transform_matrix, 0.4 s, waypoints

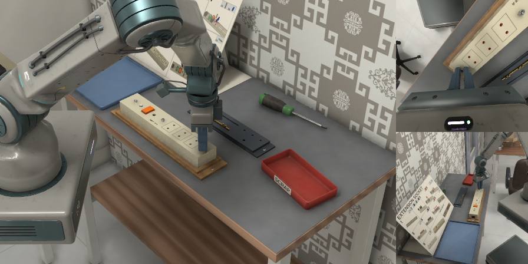R 425 155 65, 0 -1 -100, 2 100 -1, 8. Base. Camera 434 -976 951, -1 80 -60, 100 1 -1
matrix: -1.000 0.022 0.005 0.425 0.022 1.000 -0.009 0.155 -0.005 -0.009 -1.000 0.065; gripper: 0.008
base: 0.000 0.000 0.000

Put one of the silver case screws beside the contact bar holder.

matrix: -1.000 0.015 0.007 0.425 0.015 1.000 -0.012 0.153 -0.007 -0.012 -1.000 0.071; gripper: 0.000
